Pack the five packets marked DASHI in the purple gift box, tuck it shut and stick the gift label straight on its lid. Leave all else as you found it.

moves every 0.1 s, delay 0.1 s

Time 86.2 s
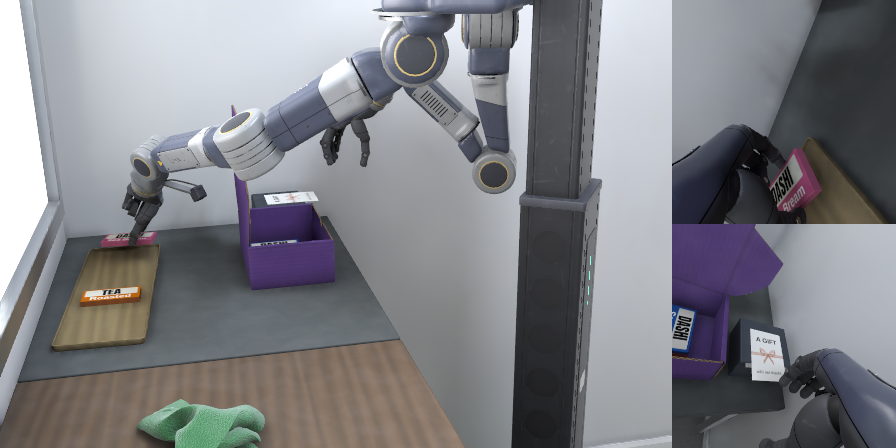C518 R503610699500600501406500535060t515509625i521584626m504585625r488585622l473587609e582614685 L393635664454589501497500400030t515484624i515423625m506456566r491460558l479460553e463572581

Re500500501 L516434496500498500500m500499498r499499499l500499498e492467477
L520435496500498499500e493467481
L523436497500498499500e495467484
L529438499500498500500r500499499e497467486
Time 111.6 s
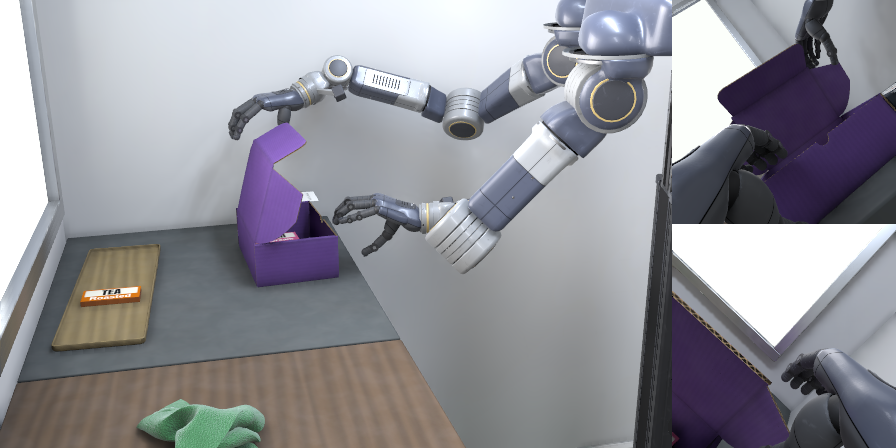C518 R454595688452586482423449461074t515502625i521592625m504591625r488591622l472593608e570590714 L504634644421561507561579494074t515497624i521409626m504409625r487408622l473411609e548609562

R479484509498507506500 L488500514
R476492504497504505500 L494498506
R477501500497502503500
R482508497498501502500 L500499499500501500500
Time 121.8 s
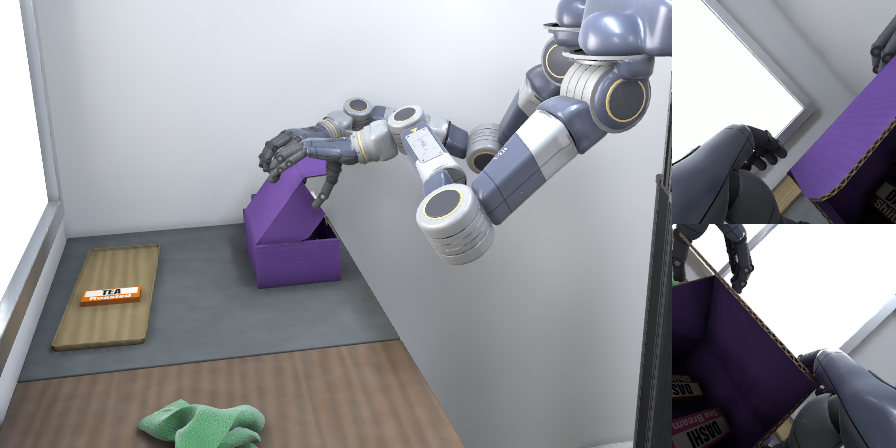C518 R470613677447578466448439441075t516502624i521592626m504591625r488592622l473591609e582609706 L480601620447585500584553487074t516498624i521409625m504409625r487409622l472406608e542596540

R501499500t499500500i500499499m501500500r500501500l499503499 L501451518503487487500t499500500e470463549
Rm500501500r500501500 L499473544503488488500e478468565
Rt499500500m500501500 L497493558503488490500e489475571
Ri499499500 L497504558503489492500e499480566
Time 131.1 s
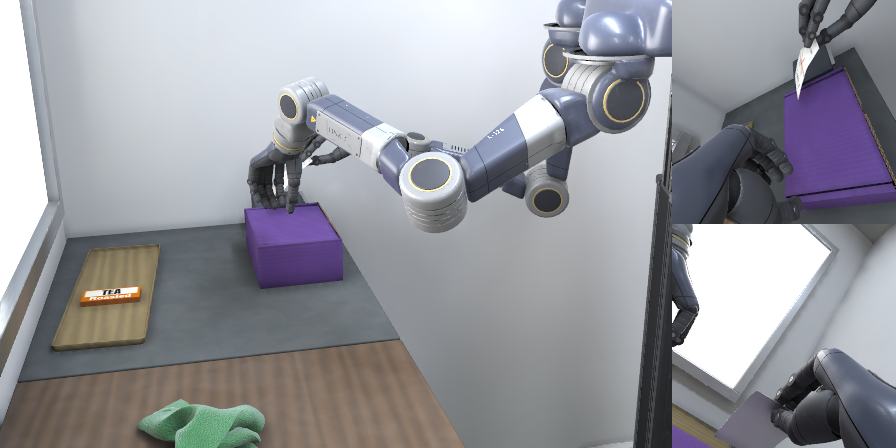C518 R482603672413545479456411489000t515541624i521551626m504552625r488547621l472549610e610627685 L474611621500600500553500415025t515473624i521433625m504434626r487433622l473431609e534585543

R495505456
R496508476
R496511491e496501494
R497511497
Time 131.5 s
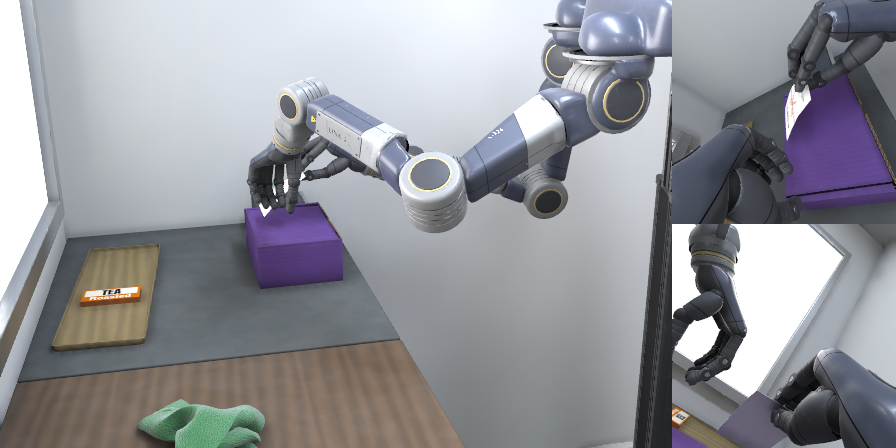C518 R479606653413545480456411489000t515541624i521551626m504552625r488547621l472549610e607627684 L474611621500600500553500415025t515473624i521433625m504434626r487433622l473431609e534585543

R499507498
R501501499
hold
hold
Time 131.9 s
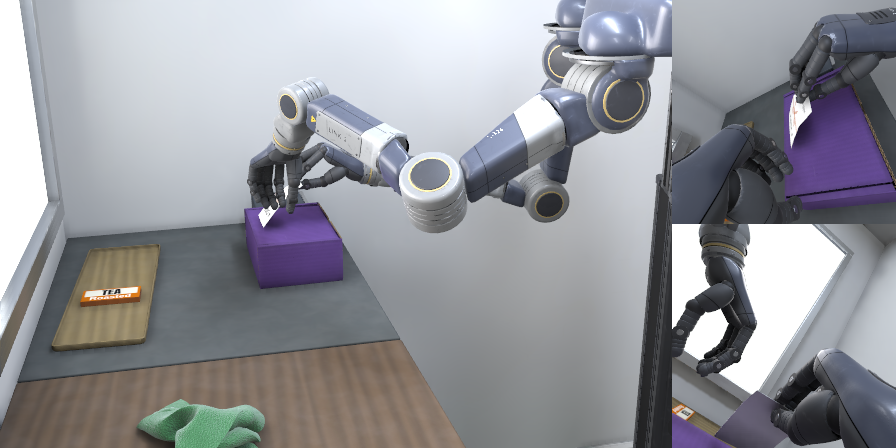C518 R477609652413545479456411489000t515541624i520551626m504552625r488547621l472549610e607628679 L474611621500600500553500415025t515473624i521433625m504434626r487433622l473431609e534585543

hold
R502500500 L501499501
R504506500 L500500504
R507513501 L498501510
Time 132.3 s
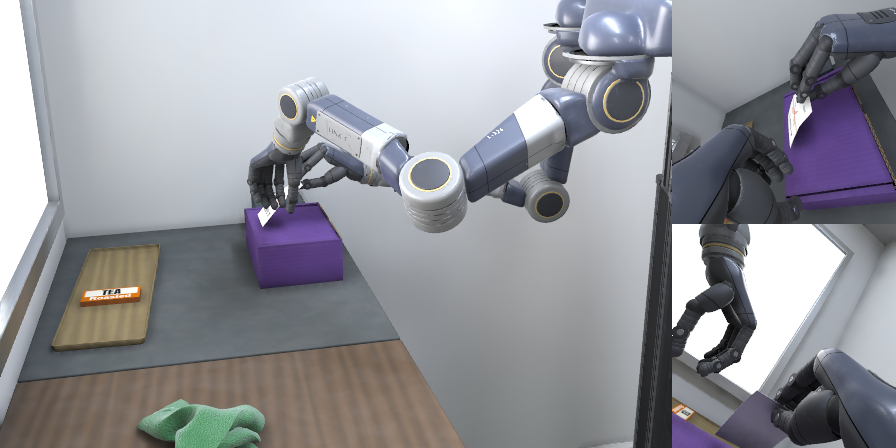C518 R478609652413545480456411489000t515541624i520551626m504552625r488547621l472549610e607628679 L474611621500600500553500415025t515473624i521433625m504434626r487433622l473431609e534585543

R508516502 L495503524
R509516502 L492506538
R509516503 L490507546
R509515503 L490508546e491487541
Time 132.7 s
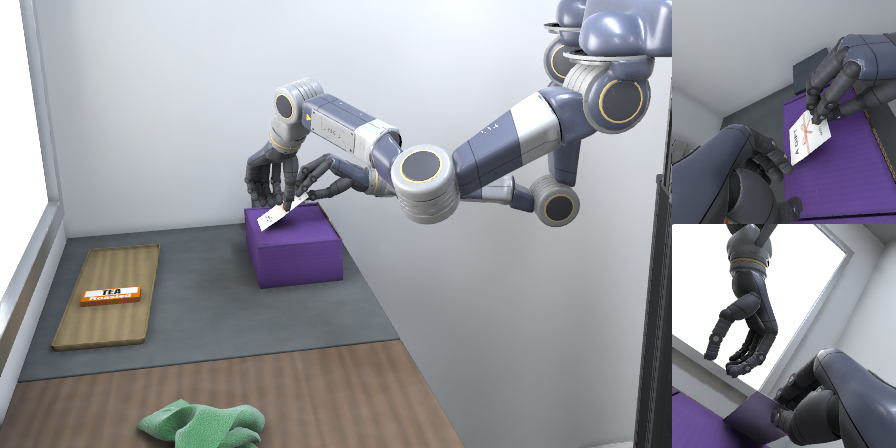C518 R481616652413545479456411489000t515541624i521551626m504552625r488547621l472549610e612629673 L471613631500600500553500415025t515473624i521433625m504434626r487433622l473431609e531583552

R508514501 L493513539e495490535
R506512500 L497518530
R504507500 L500523517
L501524506
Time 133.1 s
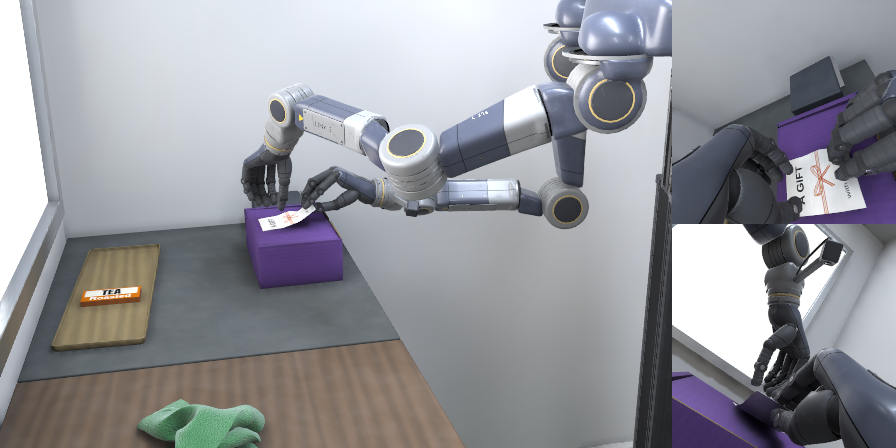C518 R483623654413545479456411489000t515541624i520551626m504552625r488547621l472549610e616630670 L467619649500600500553500415025t515473624i521433625m504434626r487433622l473431609e529579567

L501520500
L501513499
L501507499
R501499500
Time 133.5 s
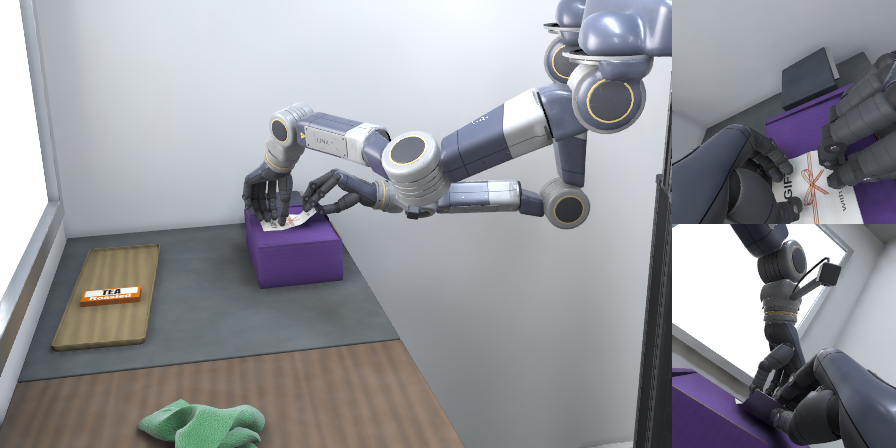C518 R484624653413545480456411489000t515541624i520551626m504552625r488547621l472549610e616630670 L467627651500600500553500415025t515473624i521433625m504434625r487433622l473431609e531583569

Lt500499501
Lm500499500
Rt501509497i500493498
R500499500t500503499i500498499m500499499
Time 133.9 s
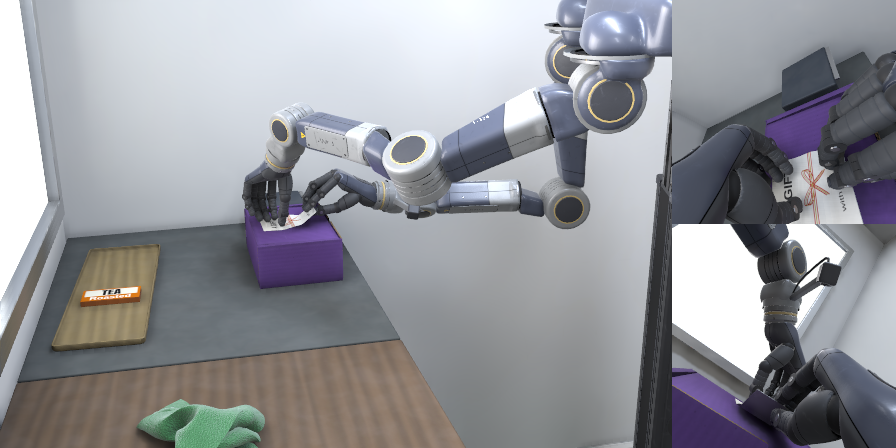C518 R484624653413545479456411489000t515541624i520551626m504552625r488547621l472549610e616630670 L467627651500600500553500415025t515473624i521433625m504434626r487433622l473431609e531582570

Rt500499500i500501500m500501500r500501500l500501500
R500500499t500498500i500506501m500503500r500502500l500503500
R499500499t500498499i500508501m500505500r500504500l500504500
R499500500t500498499i500505500m500505500r500505500l500505500
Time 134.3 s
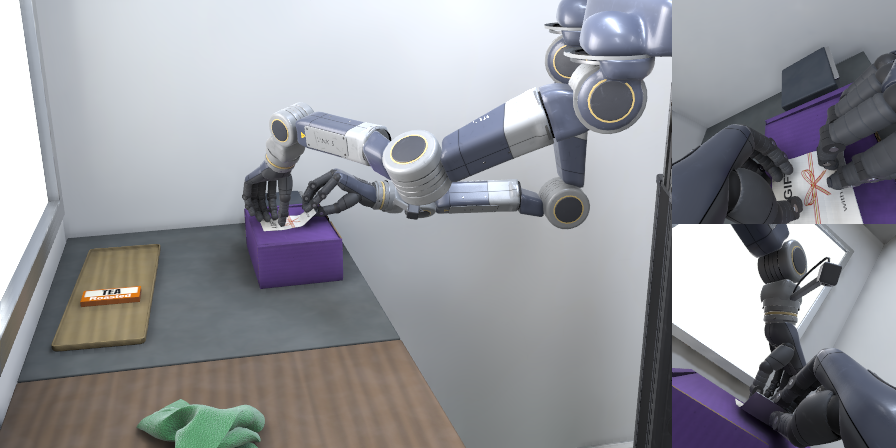C518 R484624653413545479456411489000t514537625i521550626m504553625r488548621l472550609e615630670 L467627651500600500553500415025t515473625i521433625m504433625r487433622l473431609e531582570

R500500500t501496499i500509500m500506500r500511500l500509500
Rt501496500r500508500 Lt499499499
Rt501496500i501509500r500508500l500506500
Ri501503499l500504500
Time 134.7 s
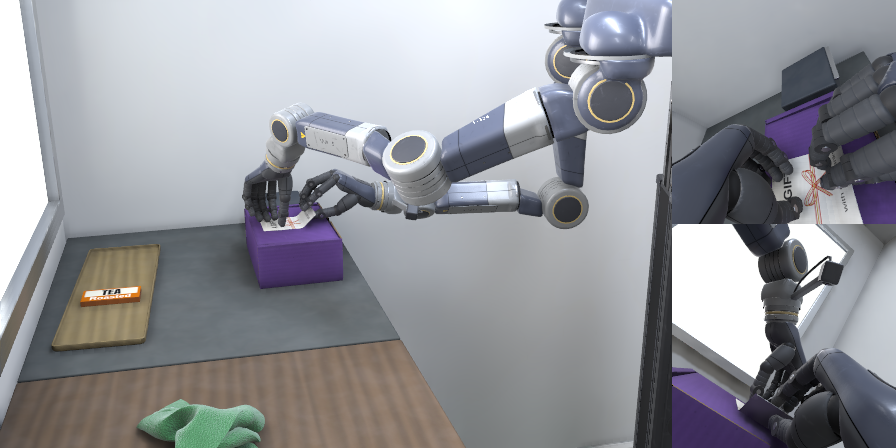C518 R483624653413545479456411489011t515532624i520557626m504559625r488557621l472559609e615630670 L467627651500600500553500415025t515473625i521433625m504433625r487433622l473431609e531583570

R502500500 Lm500500501
Ri500499499
R502499500 Lt500494499i500502500m500501500
R503499500 Lt501490498i500504499m500502499
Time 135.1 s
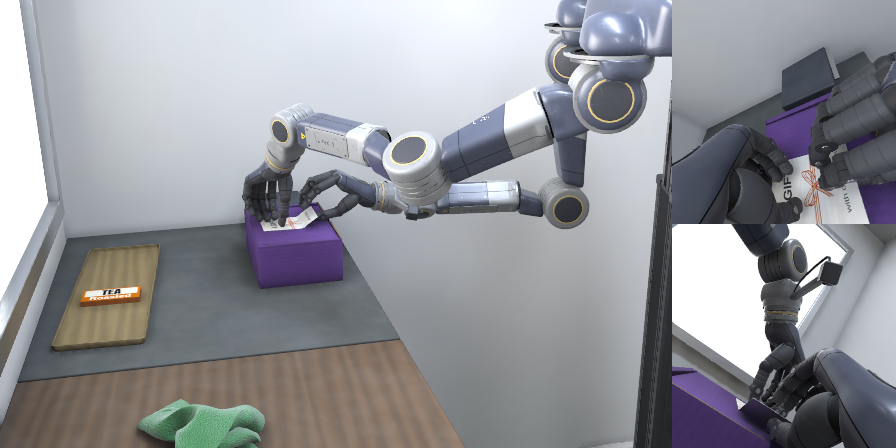C518 R483624653413545479456411489015t515530624i521560625m504560625r488561621l472563609e615630670 L467627651500600500553501415025t515474624i521434625m504434625r487433622l473431609e531583570

R503499500t501502500 Lt501490498
R503499500 Lm500501500
R503499500t500503500 Lt499507502i500498501m500498501
R503499500
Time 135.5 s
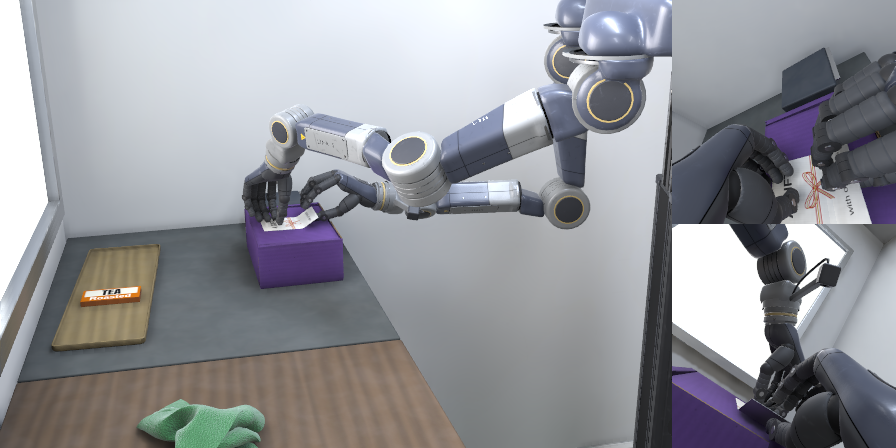C518 R484624654413545479456411489016t516529625i521560625m504560625r488561621l472563609e616630670 L467627651499600501553501415013t516464622i521436624m504436624r487433622l473431609e531583570

R503499500t500504499 Li500496502m500497502
R503499501t500504499 L502504498t499507501m500497501
R503498501 Lt499507501m500497501
R504498500t500504499 Lt500506501i500496501m500497501
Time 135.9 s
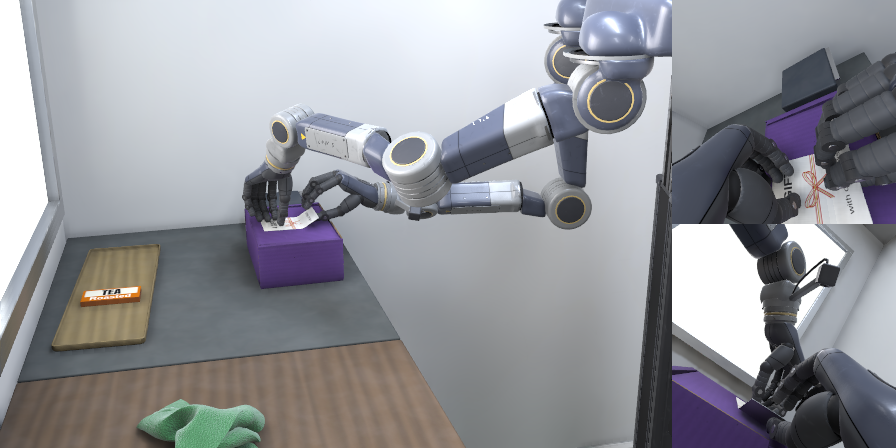C518 R485624654413545479456411489015t515530625i521560625m504560625r488561621l472563609e617630670 L467627651500600501553501415020t515470624i521435625m504435625r487433622l473431609e531583569

Rt500502500 Lm500497501
Li500496500
Li500495500
hold
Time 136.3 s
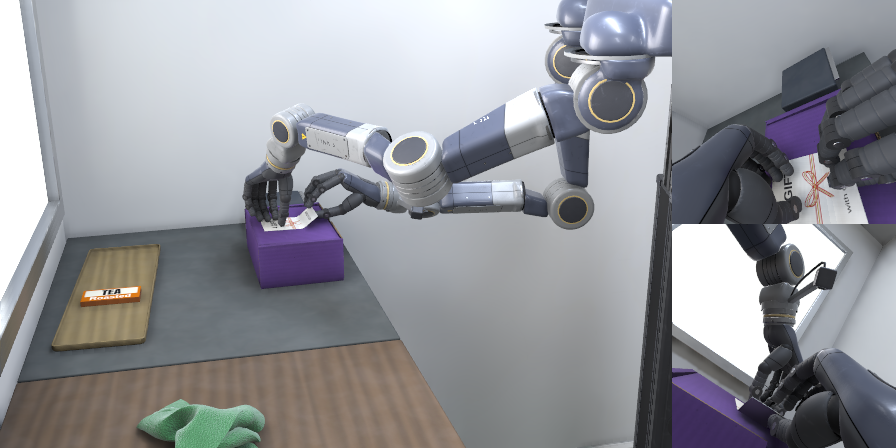C518 R486624654413545479456411489012t515533624i521560625m504560625r488561621l472563609e617630669 L467627651499600501553501415024t515473624i521435625m504433625r487433622l473431609e531583569

R501500500 Lt500504501
Li500499501
R502500501
R509499502
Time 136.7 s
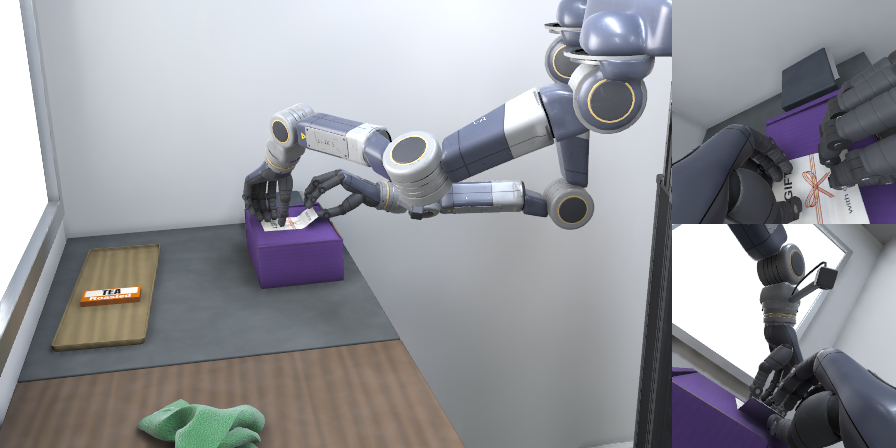C518 R486624654413545479456411489012t515533624i521560625m504560625r488561621l472563609e618630669 L467627651500600500553501415026t515473624i521431625m504433625r487433622l473431609e531583570

R517498503 L502503498i501500500
R525496505 L502497498m499499501
R531494506 L503491498t500502500i500501500
R536491510500499499500 L509488500t500499500
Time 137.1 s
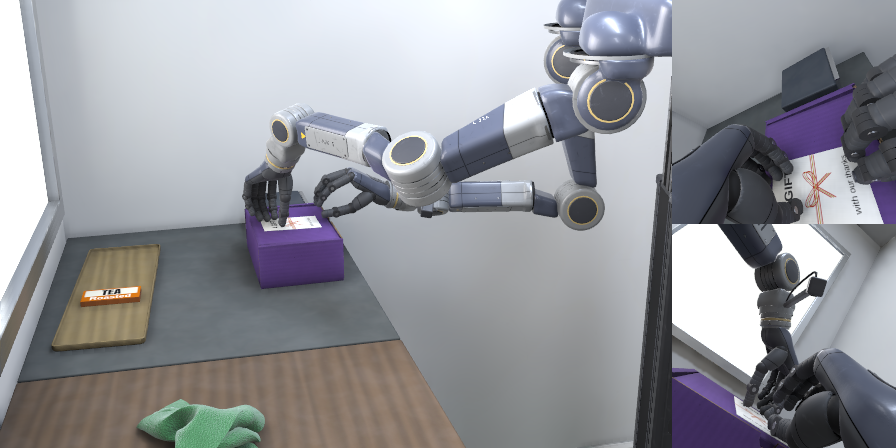C518 R492623655413545480456411489012t515533624i521560625m504560625r488561621l472563609e624629665 L467627651500600500553500415029t515475625i522432626m504432626r487433622l473431609e531583570

R537489515500499498500 L516491502t500497499m500502499
R533489525501500494500 L519499503i500501499m501502499
R526490533502500491500 L518506503
R518493529502500492500 L511511502
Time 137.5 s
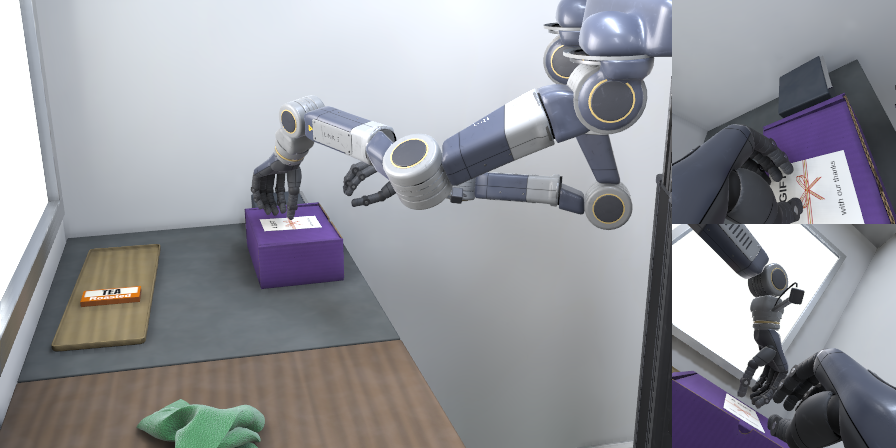C518 R508619663415549480452413488012t515533624i521560625m504560625r488561621l472563609e636627657 L473624651500600500553500415026t515474624i521433626m504433626r487433622l473431609e531584567

R512496521501500494500 L503514501e502504499
R506498511 L501509500
L501503498
L501497498
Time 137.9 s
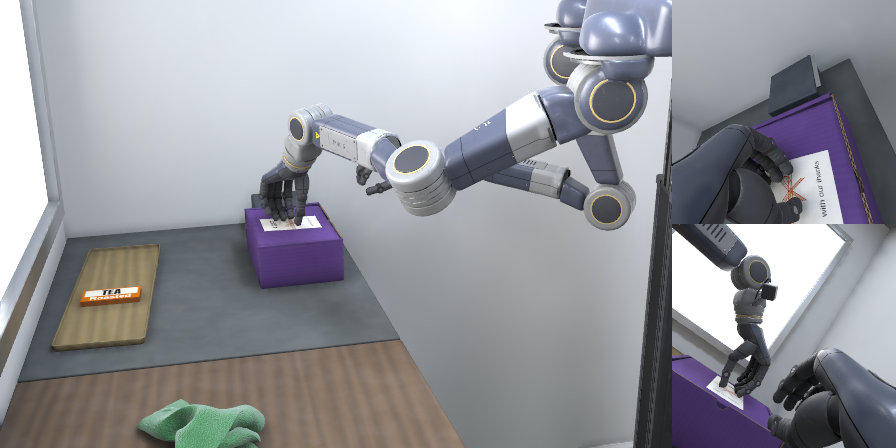C518 R514617672420557481445418487012t515533624i521560625m504560625r488561621l472563609e635627656 L475627652500600500553501415025t515473624i521434625m504434625r487433622l473431609e532586566

L502490499t500499500
L508486501
L516489503
L520498503
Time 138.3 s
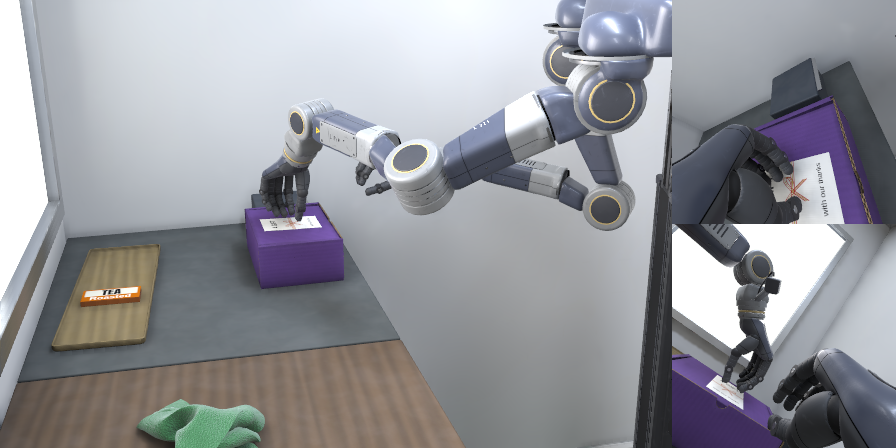C518 R513618672420557480444418487012t515533624i521560625m504560625r488561621l472563609e635627656 L476624652500600500553500415024t515473624i521434625m504434625r487433622l473431609e531585565

L518506503
L511512502
L504514500
L501509500
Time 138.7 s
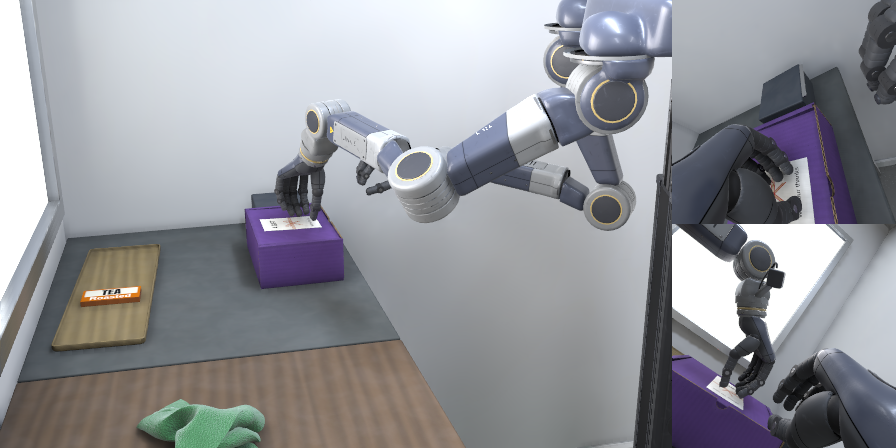C518 R513617672420557480445418487012t515533624i521560625m504560625r488561621l472563609e635627656 L483626654500600500553500415024t515472624i521434625m504434625r487433622l473431609e533588564

L501502499
L502491498i500500501
L503479494501499501500t500501501e496492492
L510471482506494505500t500501500
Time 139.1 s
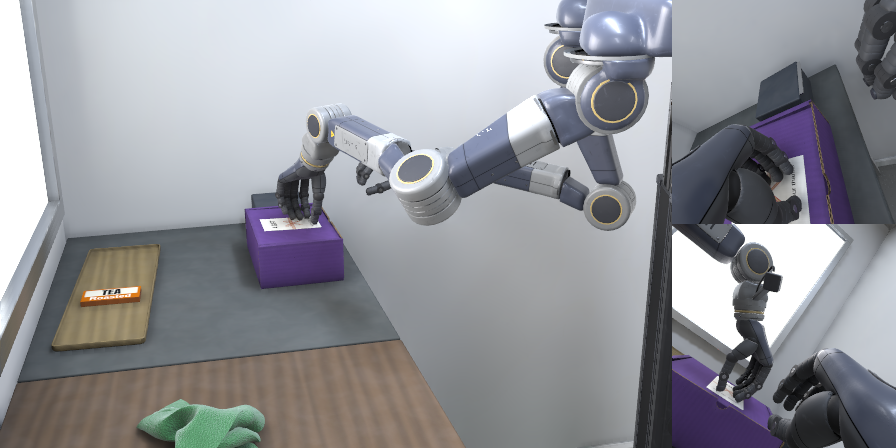C518 R513617672420557480445418487012t515533624i521560625m504560625r488561621l472563609e635627656 L484626654500600500553500415024t515472624i521433625m504434625r487433622l473431609e533588564

R502499499 L518470470510490509500
L524470461513486512500
L528471456515484514500
L526473459515485513500
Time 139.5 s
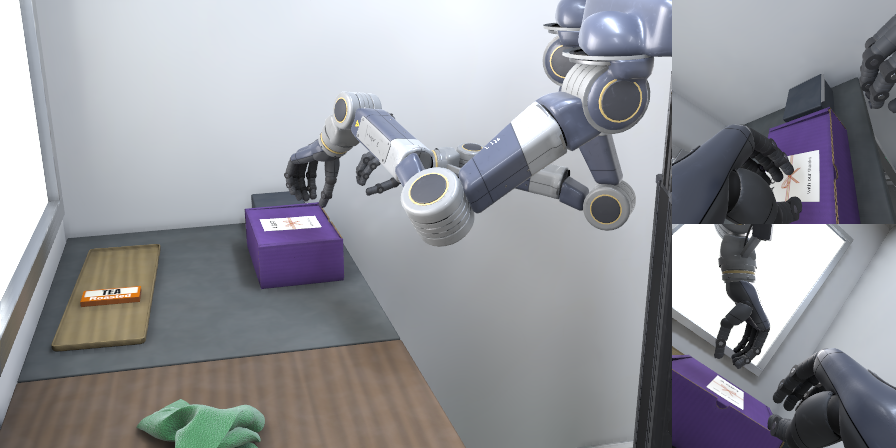C518 R513617672420557480445418487012t515533624i521560625m504560625r488561621l472563609e635627656 L489614643486598512563518425025t515473624i521434626m504434625r487433622l473431609e538594547

L521478467512487510500
L514486479508491507500
L506495491
hold
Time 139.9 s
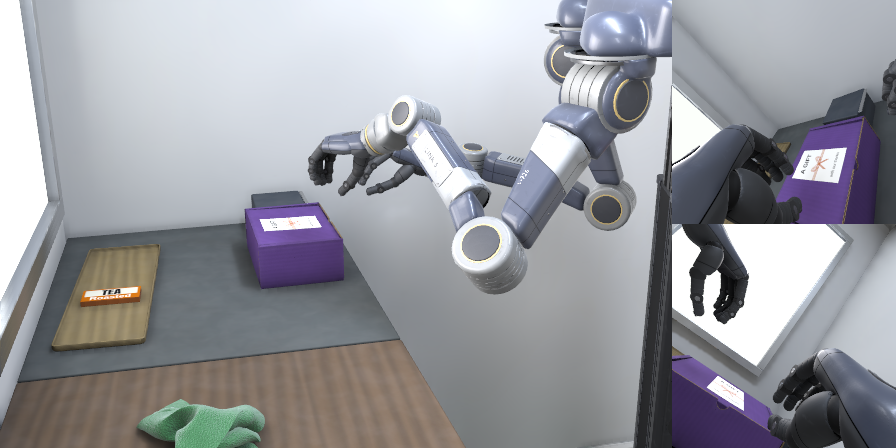C518 R513617672420557480445418487012t515533624i521560625m504560625r488561621l472563609e635627656 L498604628467591526571542444025t515473624i521434626m504434625r487433622l473431609e555608536

hold
hold
L502499500
hold
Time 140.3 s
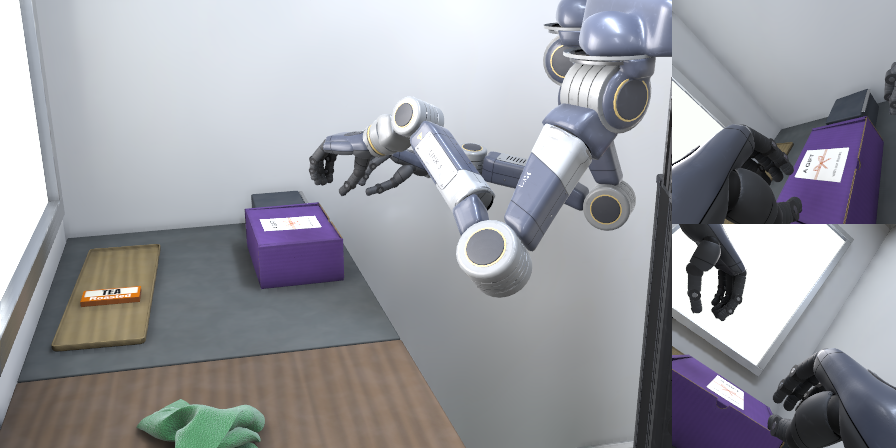C518 R513618672420557480445418487012t515533624i521560625m504560625r488561621l472563609e635627656 L498604628467591526571542444025t515473624i521434626m504434625r487433622l473431609e555609536

L501499500
hold
hold
hold
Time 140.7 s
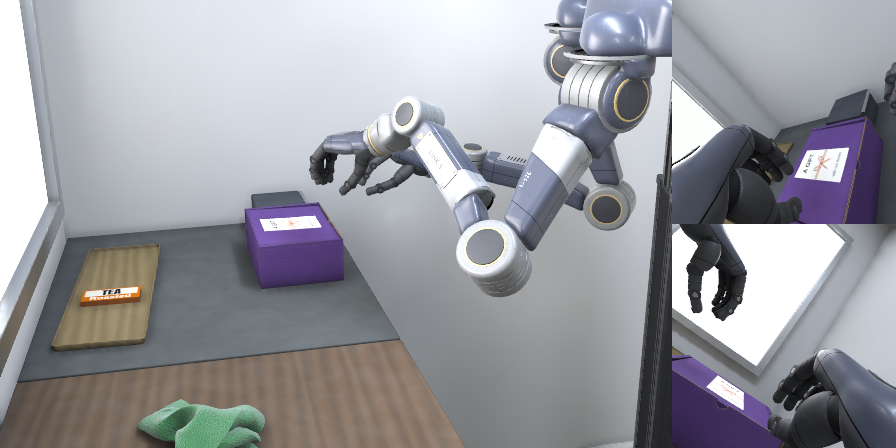C518 R513617672420557480445418487012t515533624i521560625m504560625r488561621l472563609e635627656 L498603628467591526571542444025t515473624i521434626m504434625r487433622l473431609e555608536

hold
hold
hold
hold
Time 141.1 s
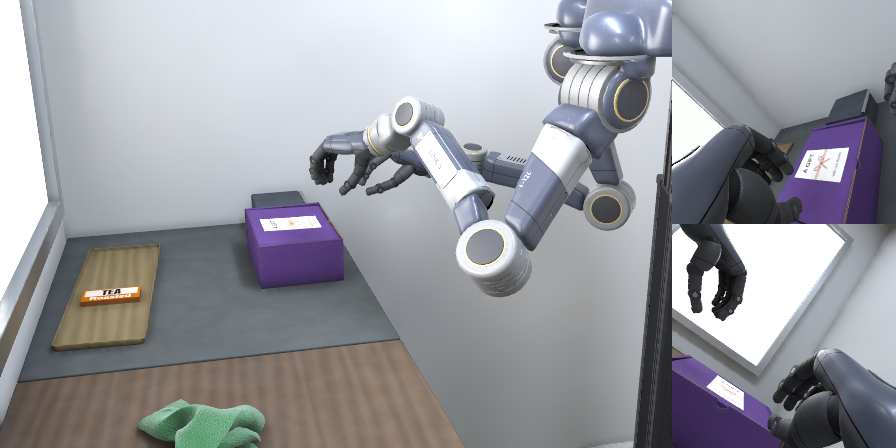C518 R513617672420557480445418487012t515533624i521560625m504560625r488561621l472563609e635627656 L498603628467591526571542444025t515473624i521434626m504434625r487433622l473431609e555608536

done
